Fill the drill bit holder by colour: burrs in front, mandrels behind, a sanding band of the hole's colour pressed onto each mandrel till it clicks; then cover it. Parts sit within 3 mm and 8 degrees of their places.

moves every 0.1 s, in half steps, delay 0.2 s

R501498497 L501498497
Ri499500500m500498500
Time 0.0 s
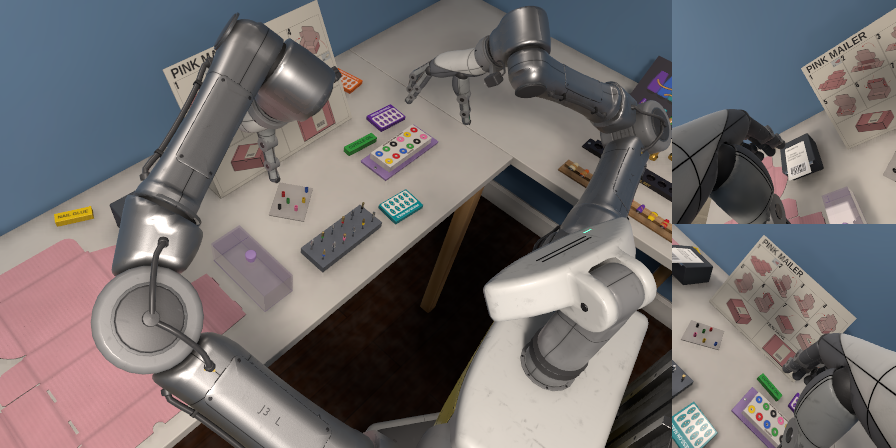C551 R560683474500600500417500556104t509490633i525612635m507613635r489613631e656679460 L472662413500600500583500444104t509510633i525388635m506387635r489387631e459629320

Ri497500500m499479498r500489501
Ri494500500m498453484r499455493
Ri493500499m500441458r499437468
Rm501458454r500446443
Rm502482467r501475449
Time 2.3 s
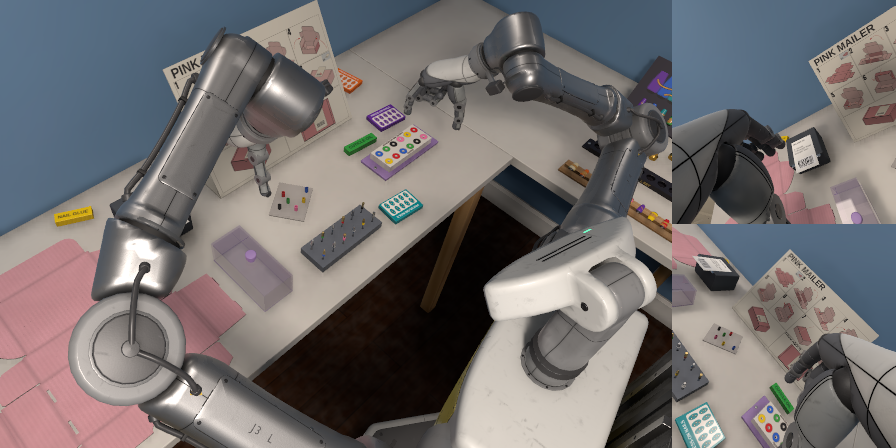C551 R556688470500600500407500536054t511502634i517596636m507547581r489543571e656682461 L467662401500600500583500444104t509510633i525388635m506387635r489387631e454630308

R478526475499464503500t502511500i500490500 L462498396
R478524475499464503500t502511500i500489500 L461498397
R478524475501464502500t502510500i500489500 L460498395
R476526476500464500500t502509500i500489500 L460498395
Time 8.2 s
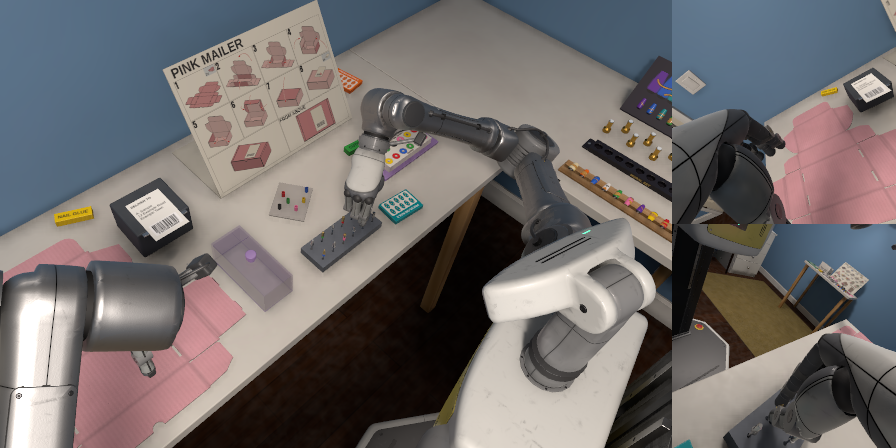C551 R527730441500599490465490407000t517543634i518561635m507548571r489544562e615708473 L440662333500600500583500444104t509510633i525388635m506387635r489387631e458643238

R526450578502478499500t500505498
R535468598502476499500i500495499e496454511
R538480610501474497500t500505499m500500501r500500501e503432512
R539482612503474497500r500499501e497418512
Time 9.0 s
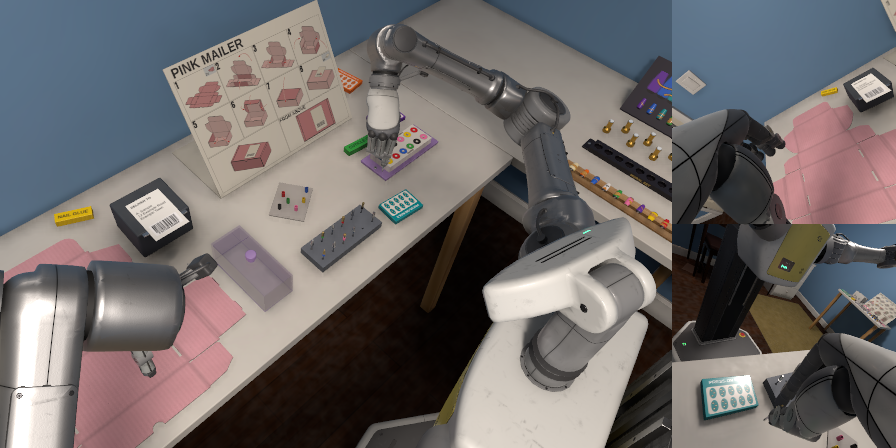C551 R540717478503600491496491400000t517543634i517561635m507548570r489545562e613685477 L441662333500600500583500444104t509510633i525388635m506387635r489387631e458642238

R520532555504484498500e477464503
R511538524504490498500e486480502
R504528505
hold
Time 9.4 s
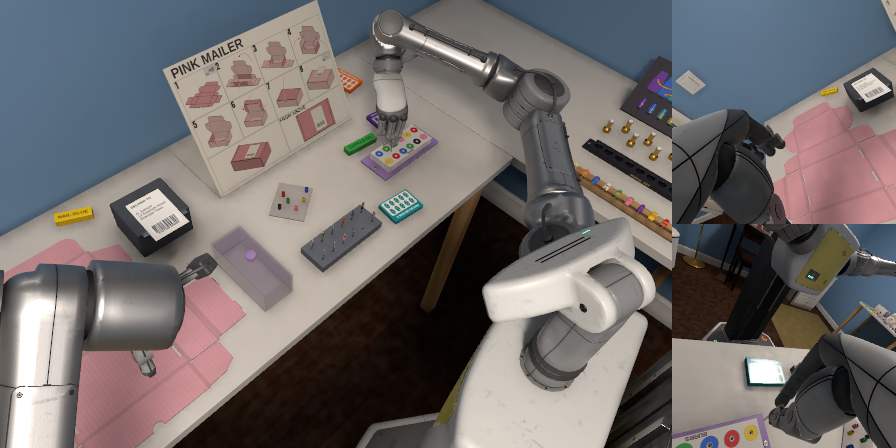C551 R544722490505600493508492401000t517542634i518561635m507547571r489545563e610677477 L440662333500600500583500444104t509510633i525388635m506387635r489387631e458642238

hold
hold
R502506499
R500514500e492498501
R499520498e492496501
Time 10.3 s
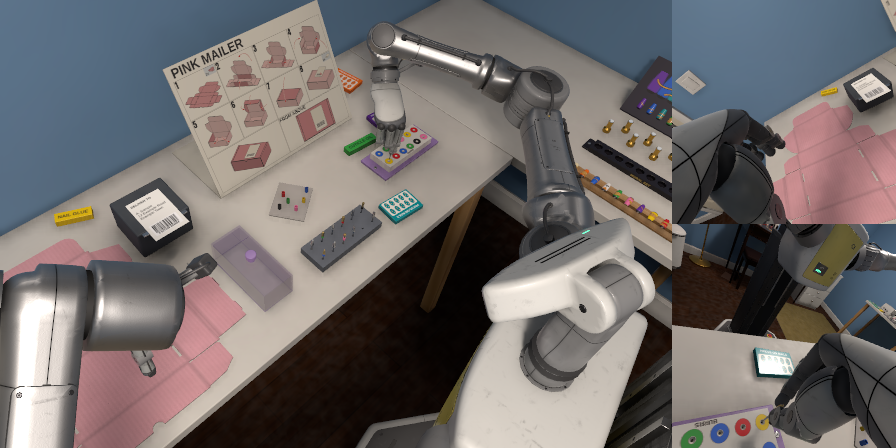C551 R543728491506600494508493401000t517542634i518561635m507547571r489545563e609677477 L440661333500600500583500444104t509510633i525388635m506387635r489387631e458642237

R502514499t500499500i500501500
R501510497
Rt500499500i500501500
Rt500499500i500501500
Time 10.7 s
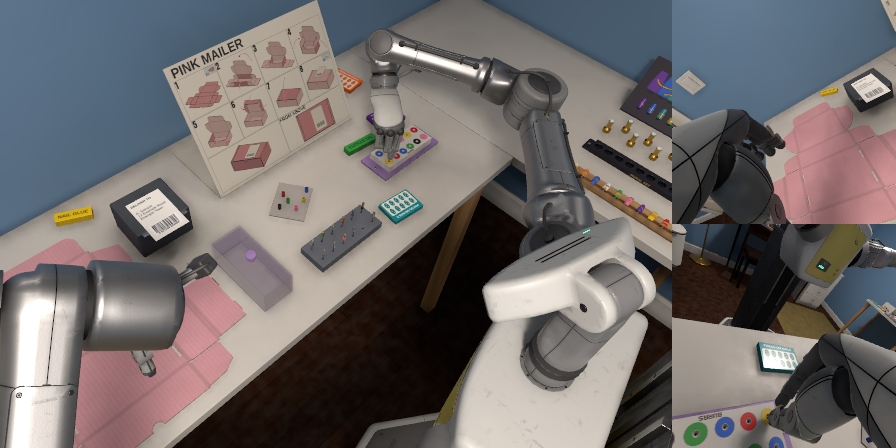C551 R544731491505600494508493401000t517541634i517562635m507547571r489545563e609678477 L441661333500600500583500444104t509510633i525388635m506387635r489387631e458642237

Rt500498500i500503500
R501494497i500502500
R501478497t499497500m500500502r500499503
R500458496t499497500m500501504r500499505
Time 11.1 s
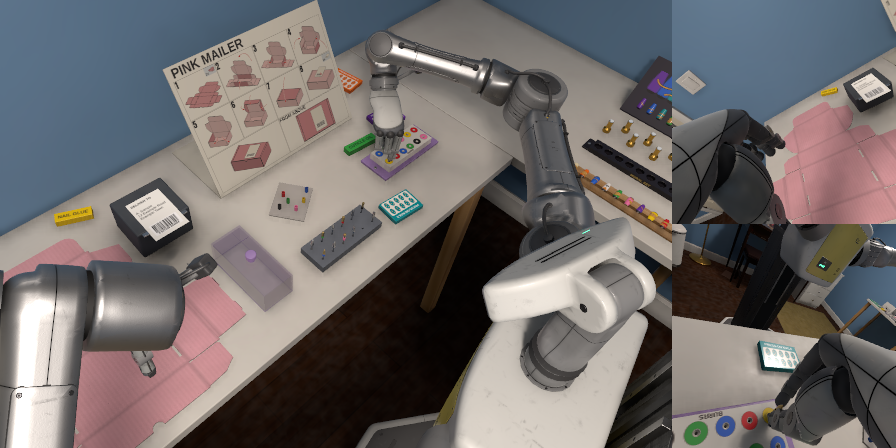C551 R544732491505600494508494401000t517540634i518563635m507547571r489545563e609678477 L441662333500600500583500444104t509510633i525388635m506387635r489387631e458642237

R492444477501508502500i499501500m500500505r500499506
R480444456501518502500m500501504r500499505
R469464431499526503500t500499500m500500502
R459486413500530504500m500500502r500500502
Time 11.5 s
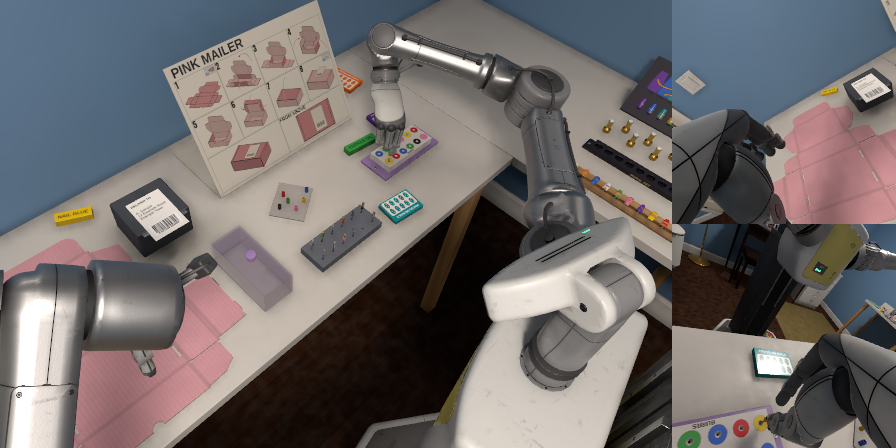C551 R542723488504600494505494400003t516537634i517565635m507548575r489544568e611674477 L440662333500600500583500444104t509510633i525388635m506387635r489387631e458642237

R458502405500530504500m499500502e524490496
R457510403500530504500e518492496
R458514407498528505500m500500502e510494498
R462516414498526505500
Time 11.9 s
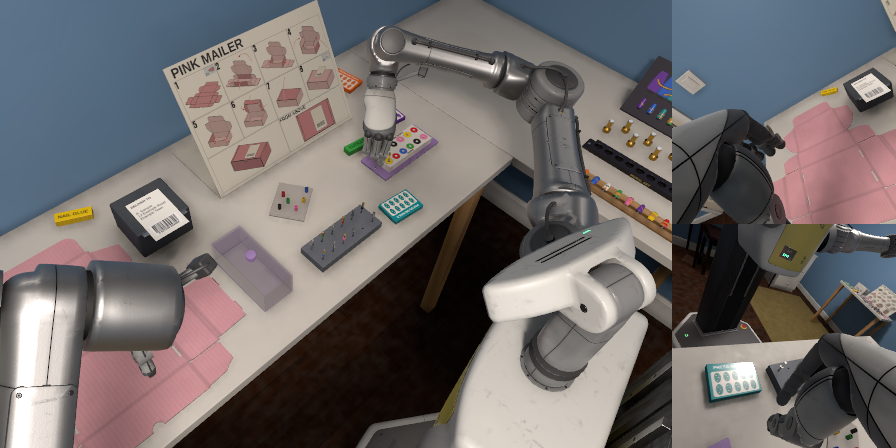C551 R535721474502600495487495401004t516536634i517565635m507548578r489543571e615672476 L441661333500600500583500444104t509510633i525388635m506387635r489387631e458642237

R469514431497522503500
R478512446499518503500m500499501
R489506470499510503500
hold
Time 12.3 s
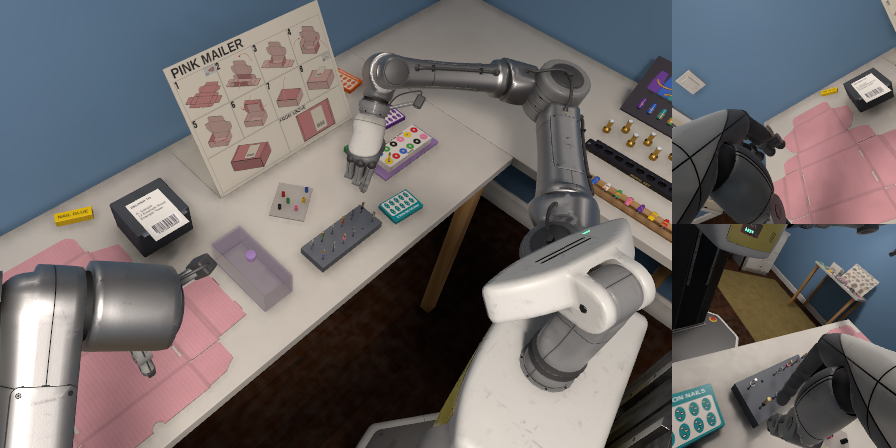C551 R526724456499600494469494405004t516536634i517565635m507548580r489544571e617671476 L440661333500600500583500444104t509510633i525388635m506387635r489387631e458642238

R501500497
hold
hold
hold
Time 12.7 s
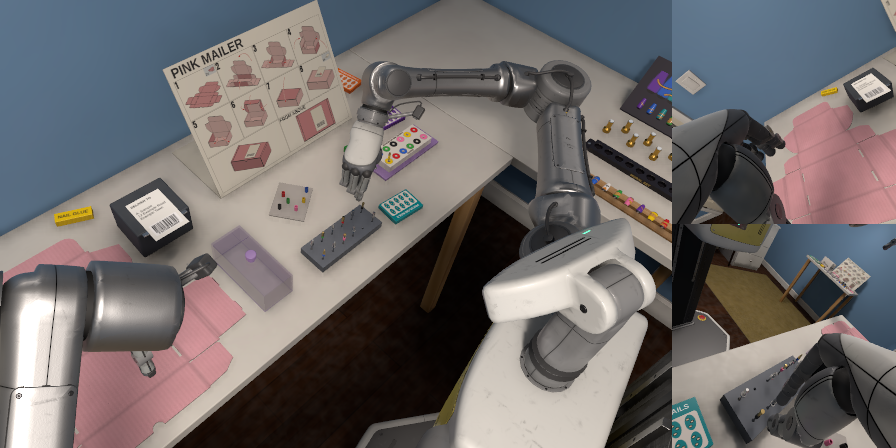C551 R525725453498600494466494406004t516536634i517565635m507547580r489544571e618672475 L441662333500600500583500444104t509510633i525388635m506387635r489387631e458642238

R508514494501500506500
R517532488500500511500
R515540489501500508500
R506536493
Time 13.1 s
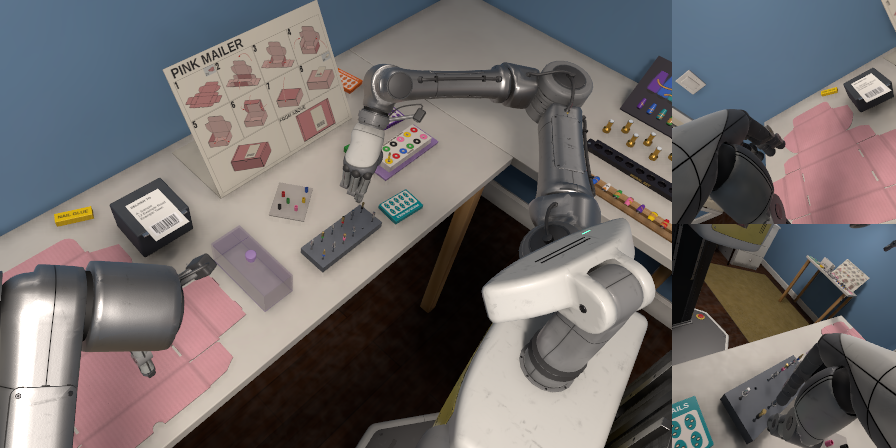C551 R526728452494600494466493406004t516536634i517565635m507547580r489544571e620672475 L440662333500600500583500444104t509510633i525388635m506387635r489387631e458642238

R501522497501500502500
hold
R502498499
Rt500502500
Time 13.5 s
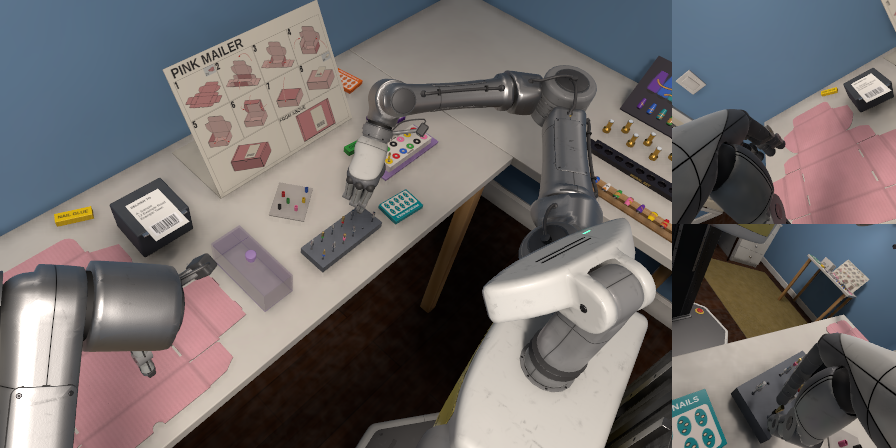C551 R527733452493600495466492406004t516536634i517565635m507547580r489544571e622674475 L440662333500600500583500444104t509510633i525388635m506387635r489387631e458642238

Rt501505500i501497500
hold
Rt501505500i500496500
Rt501504500i500497500
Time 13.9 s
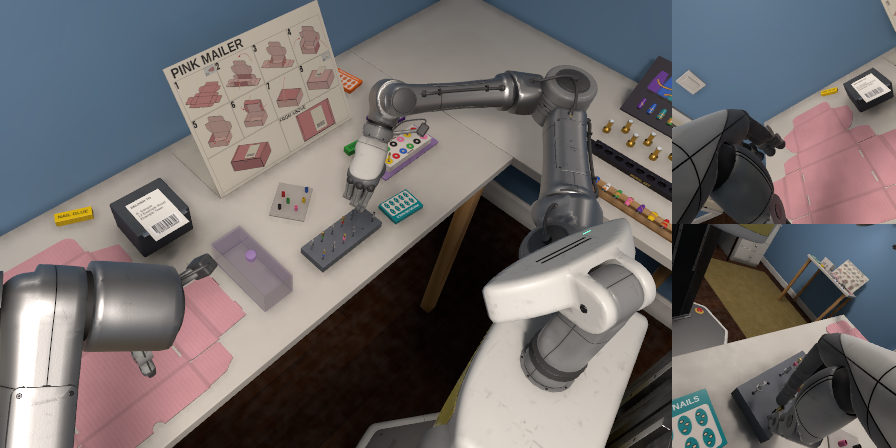C551 R527733452492600495466492406000t517540634i518563635m507547580r489544571e622674475 L440662333500600500583500444104t509510633i525388635m506387635r489387631e458642238

Rt501504500i500497500
Rt501504500i501496500
Rt500502499i500498499
Rt500506497i501494497m500500498r500500498
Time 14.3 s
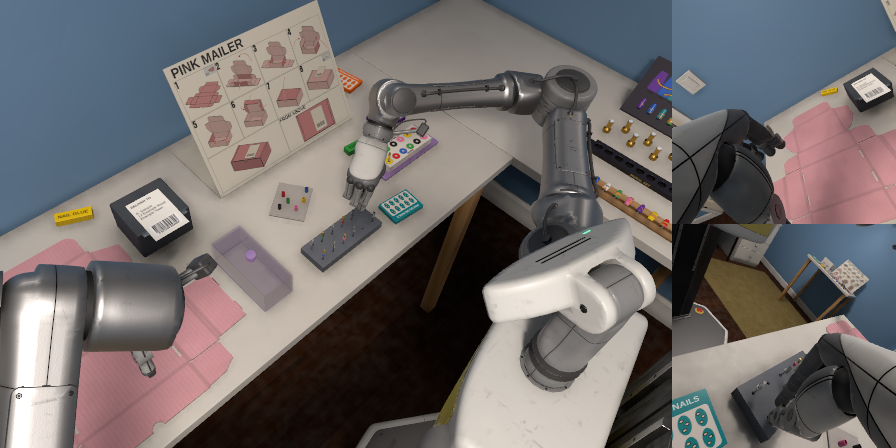C551 R527733452492600495466492406000t517543635i517561636m507547580r489544571e622674475 L441661333500600500583500444104t509510633i525388635m506387635r489387631e458642238

Rt501510496i502490496m500500496r500500497
Rt501511496r500500497
Rt500510497m500500497r500500497
Rt501510497i501491497m500500497r500500497
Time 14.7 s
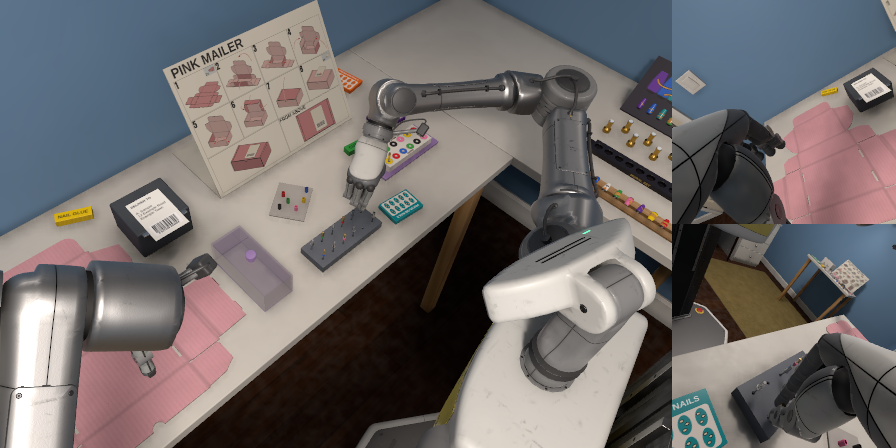C551 R527733452492600495466492406000t517544634i518560635m507547578r489544569e622674475 L440662333500600500583500444104t509510633i525388635m506387635r489387631e458642238

Rt500506498i500494498m500500497r500500497
Rt500503499i500497499m500500497r500501497
R501496497m500500497
R501480497t500503499i500498499r500501499
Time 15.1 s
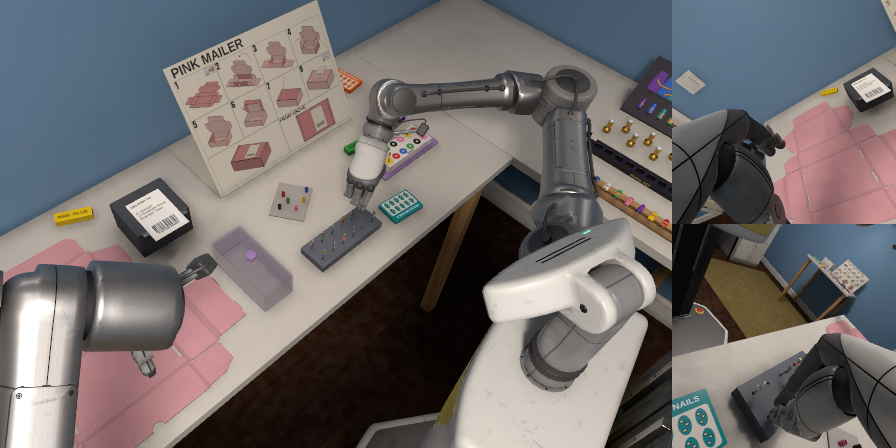C551 R527733452492600495466492406000t517544634i518560635m507547574r489544565e622674475 L441662333500600500583500444104t509510633i525388635m506387635r489387631e458642238

R503462501500502500500m500501500
R510448513500514500500m500500501r500500501
R519444527499528498500
R531458545497538499500
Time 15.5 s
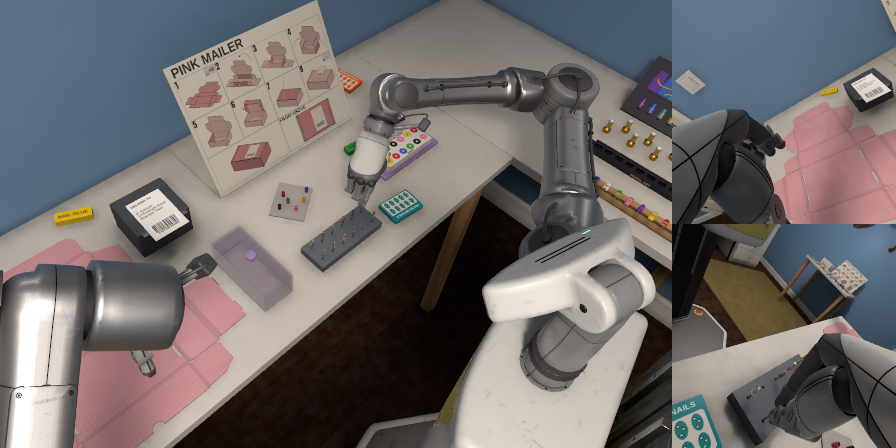C551 R528727453492600495463493407000t517543634i517561635m507548572r489545564e623671474 L440662333500600500583500444104t509510633i525388635m506387635r489387631e458642238

R539476557498540501500
R543488566500540500500
R543490566499538498500
R543492566499538498500
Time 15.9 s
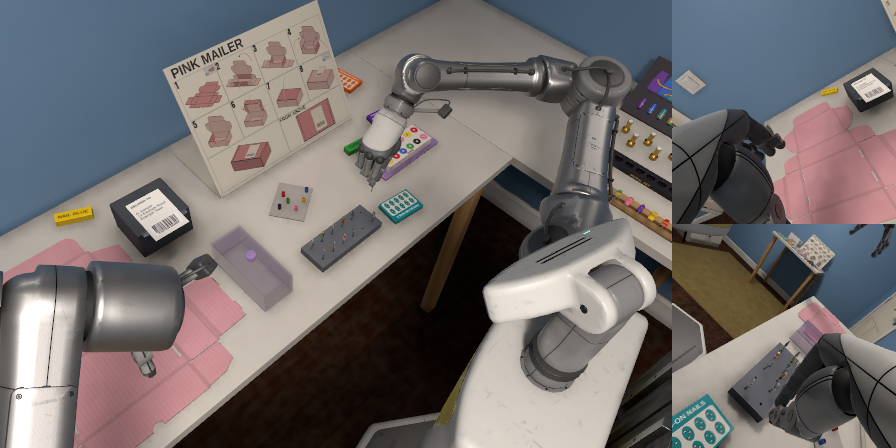C551 R535721464492600496439492421000t517543634i517561635m507547573r489545565e635662469 L441661333500600500583500444104t509510633i525388635m506387635r489387631e458642238

R542492564499540498500
R544492564499540498500
R545492566499540498500
R545492566502540499500
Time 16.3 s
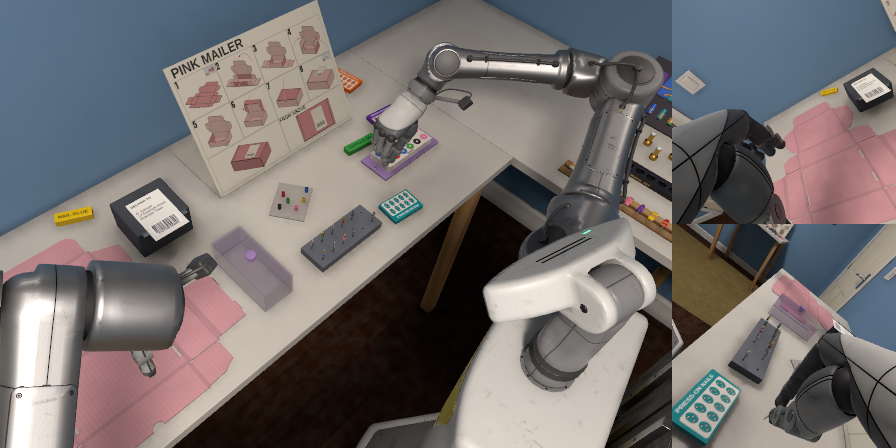C551 R543720477492600497420492441000t517543634i517561635m507547573r489545565e644655463 L441661333500600500583500444104t509510633i525388635m506387635r489387631e458642238

R543490566502540499500
R542490564499538498500
R542492564499538498500
R542492564499540498500
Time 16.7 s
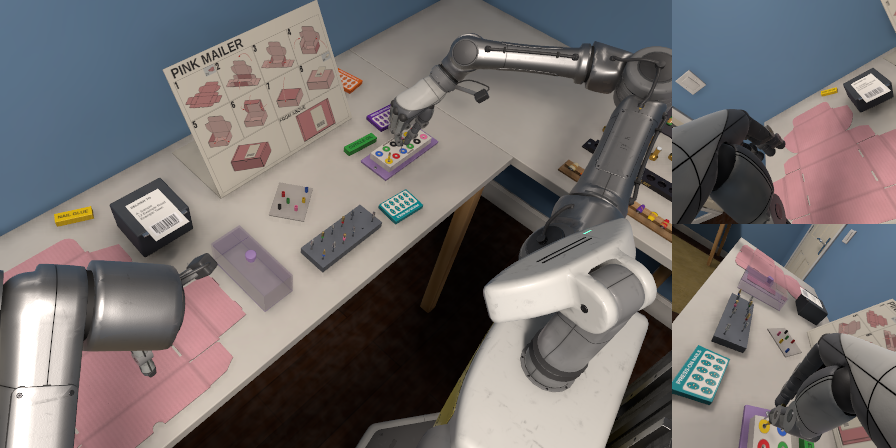C551 R552718491492600499406492466000t517543634i517561635m507547573r489545565e649649458 L441661333500600500583500444104t509510633i525388635m506387635r489387631e458642238

R544494564502540499500
R540506559502538499500
R535522550501538497500
R523538531499530498500
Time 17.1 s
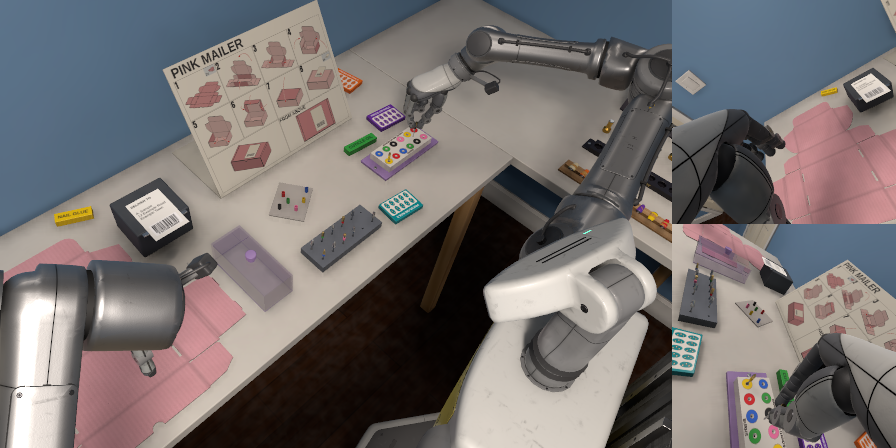C551 R559718503493600500401493490000t517543634i517561635m507547573r489545565e651646455 L441661333500600500583500444104t509510633i525388635m506387635r489387631e458642238

R510540513500520500500
R502526499t500504499i500496499
R500510496
Rm500500499
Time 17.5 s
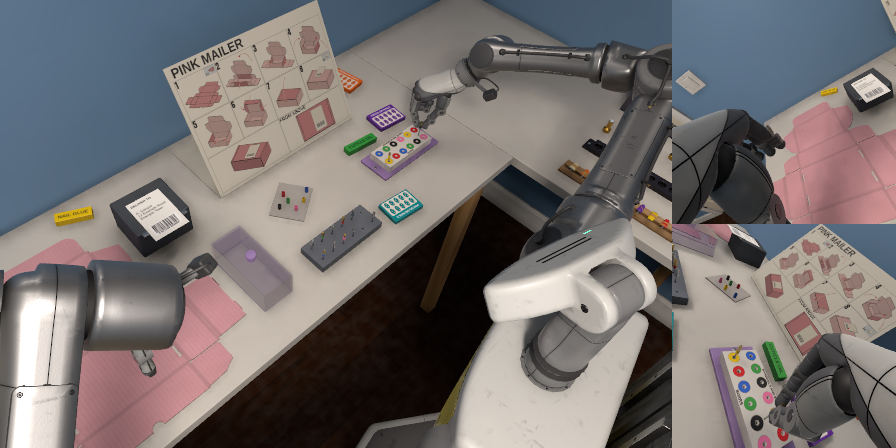C551 R563725509493600500401493509000t517543634i517561635m507547573r489545565e652645454 L441661333500600500583500444104t509510633i525388635m506387635r489387631e458642238

Rr500500499
hold
R501504497
R501512497
R501518497
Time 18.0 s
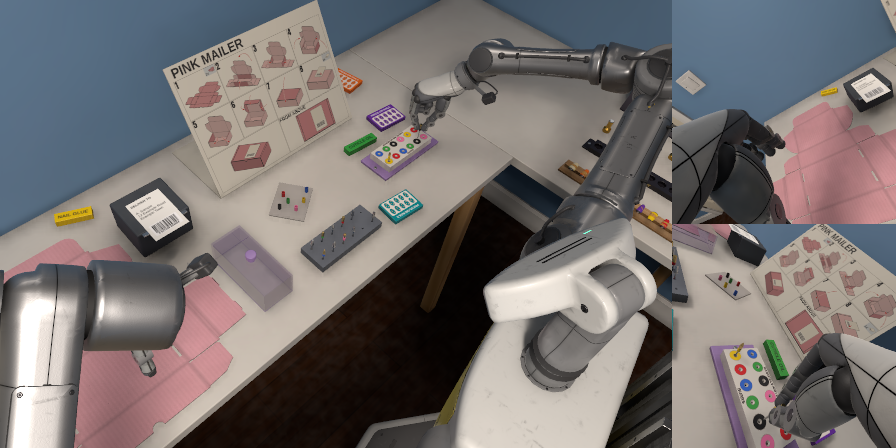C551 R563726509493600501401493508000t517543634i517560635m507547572r489545564e652645454 L441661333500600500583500444104t509510633i525388635m506387635r489387631e458642238

R501518497t500503499
R499516498t500501500i500499500
R499514498t500499500i500501500
R501510497
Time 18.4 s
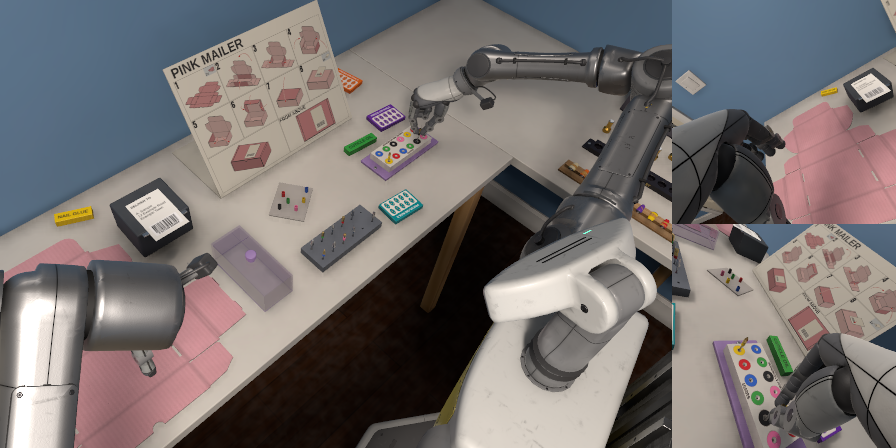C551 R563730509493600501401493508000t517543634i517560635m507547572r489545564e651647455 L441661333500600500583500444104t509510633i525388635m506387635r489387631e458642238

Rt500499500i500501500
Rt500499500i500502500
Rt499497500i499503500
Rt499496500i499504500m500500501r500500501
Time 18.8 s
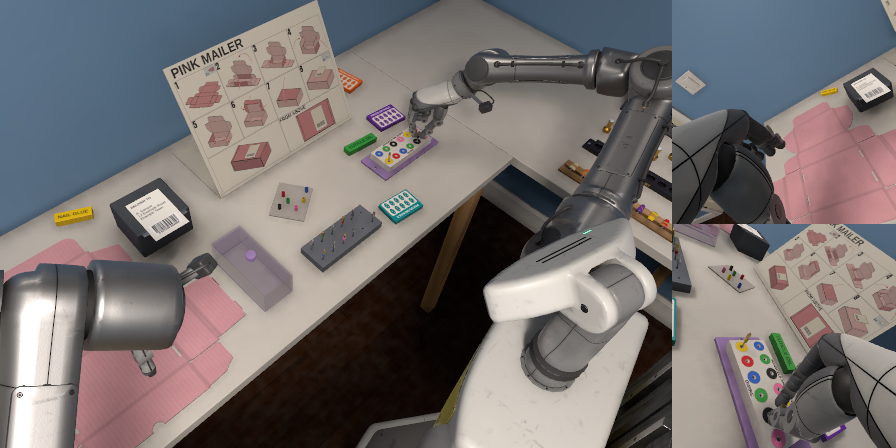C551 R563732509493600501401493508000t517542634i517562635m507547572r489545564e651647456 L441661333500600500583500444104t509510633i525388635m506387635r489387631e458642238

Rt499495500i499502500m500500502r500499504
Ri500501500m500500502r500499505
R501484497m500500502r500499505
R501464497m500500502r500500504
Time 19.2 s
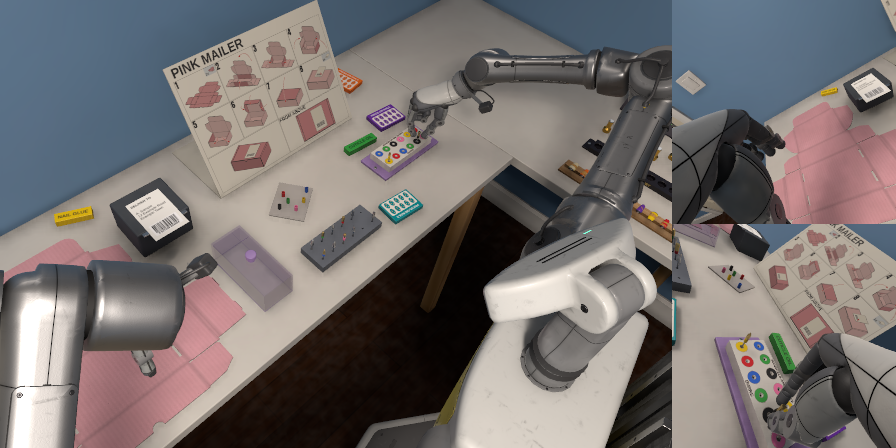C551 R563732509493600501401493508003t516537634i517565635m507547574r489544567e651647456 L441661333500600500583500444104t509510633i525388635m506387635r489387631e458642238

R493448485500492500500m500500502
R480442465500478500500m500500502
R466454443500468500500m499500502
R457476427500462500500m499500502
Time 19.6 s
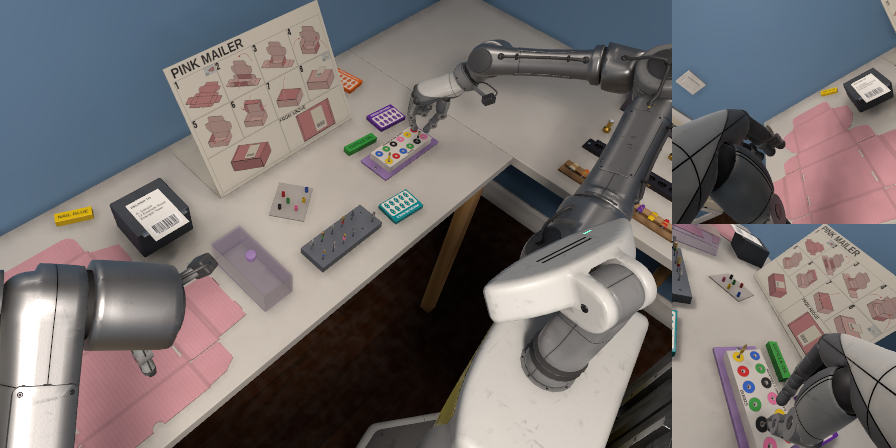C551 R562724507493600501400493505004t516536634i517565635m507547576r489544571e651646454 L441661333500600500583500444104t509510633i525388635m506387635r489387631e458642238

R453494418500460500500m500500502
R449498415500460500500m500500502
R449498415498462501500m500500502
R449498415498462501500m500500502
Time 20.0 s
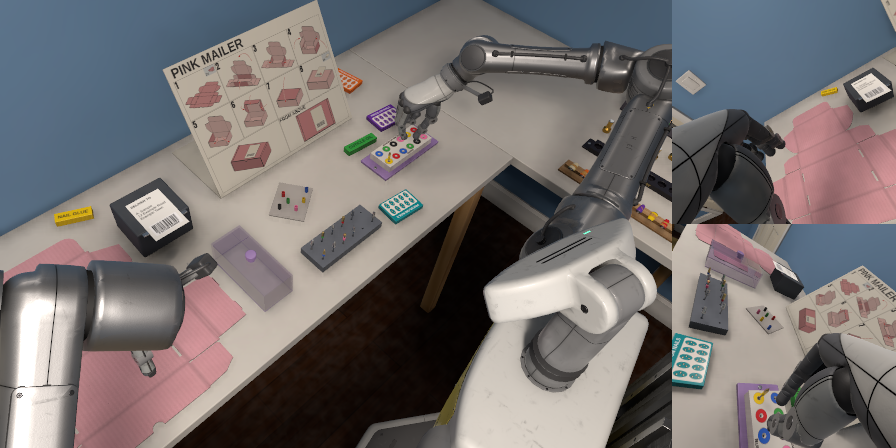C551 R552720491494600500403494475003t516536634i517565635m507547578r489544571e650648456 L441662333500600500583500444104t509510633i525388635m506387635r489387631e458642238

R452498416498462501500
R450498417500462500500
R449500415500462500500e456536535
R449500415498462501500e448536536
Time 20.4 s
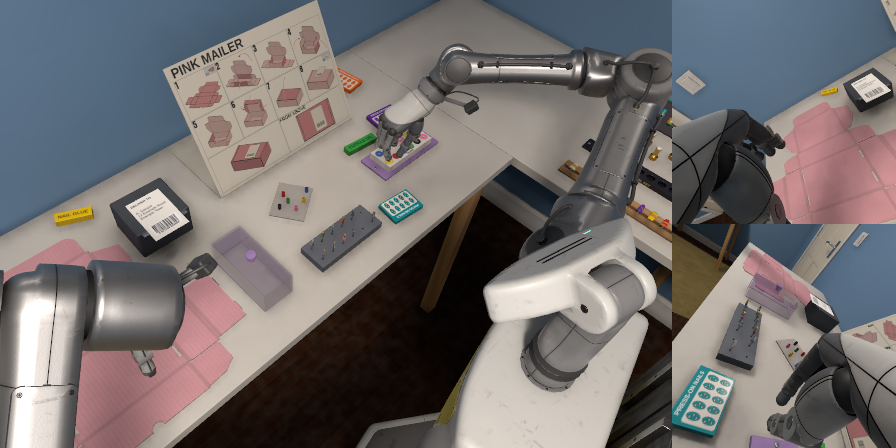C551 R541720474494600498414494450003t516536634i517565635m507547580r489544571e645654462 L441661333500600500583500444104t509510633i525388635m506387635r489387631e458642238

R449502415498460501500e445544538
R452506416497460499500e437550539
R452506416500462500500
R452508416500462500500
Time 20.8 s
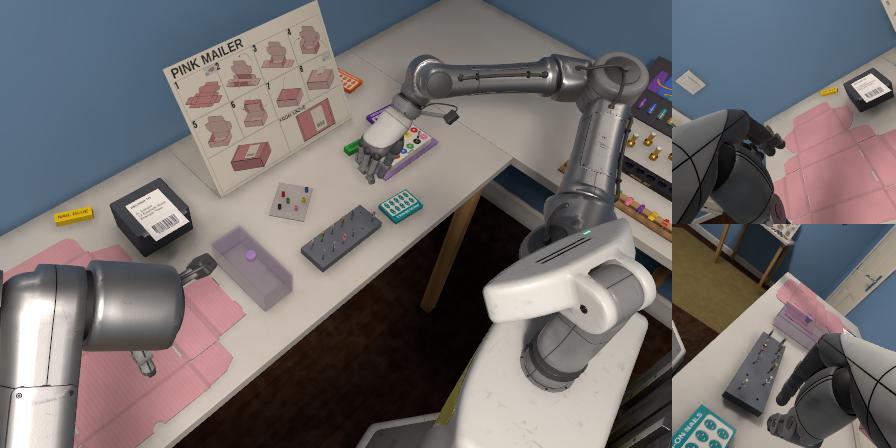C551 R531721457496600496431494428003t516536634i517565635m507547580r489544571e634662469 L441661333500600500583500444104t509510633i525388635m506387635r489387631e458642238

R452510416498462501500
R451512419498462501500
R456512426500466500500
R464510439500472500500e424528512
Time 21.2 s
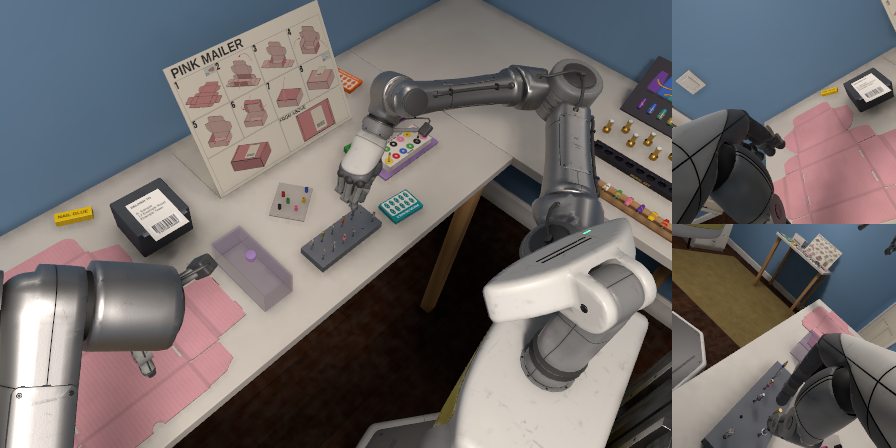C551 R522723442497600495450494414003t516536634i517565635m507547580r489544571e622670474 L440662333500600500583500444104t509510633i525388635m506387635r489387631e458642238

R477506458498482501500
R491502480
R501498493500498500500
hold
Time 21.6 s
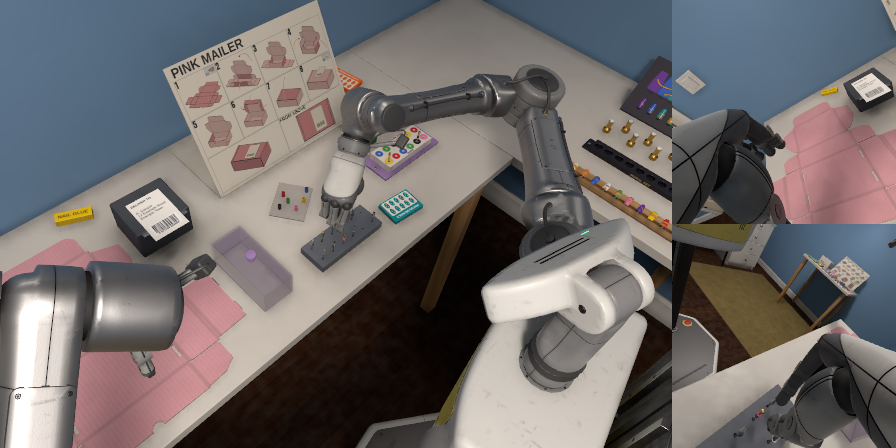C551 R515725431498600494466494406003t516536634i517565635m507547580r489544571e606676477 L440662333500600500583500444104t509510633i525388635m506387635r489387631e458642238

hold
R509516496498500505500
R514532492498500510500
R515540493
